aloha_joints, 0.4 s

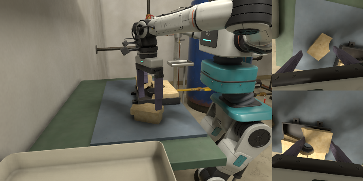R joints 105 21 -100 91 108 -84 -116, 452 -51 99, -6 4 -100, 6 -100 -4, 98. L joints 113 51 -111 105 103 -84 75, 449 248 94, 0 0 -100, 40 -92 0, 128. Torso joints 342. Base. Camera 493 883 356, 1 -94 -33, -100 1 -4
[1.968, 0.885, -1.932, 1.837, 1.801, -1.461, 1.301, 1.00, 1.831, 0.362, -1.752, 1.588, 1.880, -1.465, -2.021, 0.76, 0.342, 0.000, 0.000, 0.000]

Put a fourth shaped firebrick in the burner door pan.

[1.968, 0.886, -1.932, 1.838, 1.801, -1.461, 1.301, 1.00, 1.821, 0.371, -1.751, 1.604, 1.870, -1.452, -2.023, 0.68, 0.342, 0.000, 0.000, 0.000]
